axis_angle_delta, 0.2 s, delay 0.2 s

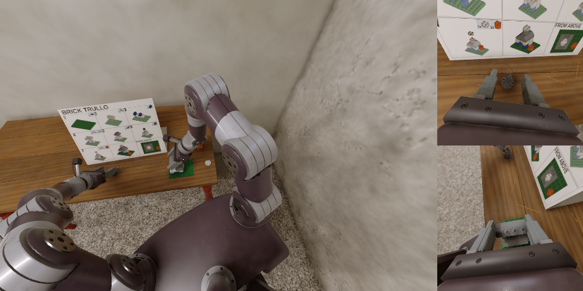R 435 -32 105, 25 59 -77, 92 -39 0, 62. L 572 256 62, 59 -42 -69, -57 -82 1, 52. Base. Camera 3 -36 787, 48 -28 -83, -51 -86 0

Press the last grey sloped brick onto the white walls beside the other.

right position: 0.2 0.3 -0.4; rotation: -0.31 -0.80 0.51 0.1; gripper: 5.2
left position: 0.0 0.0 0.0
base: 0.0 0.0 0.0
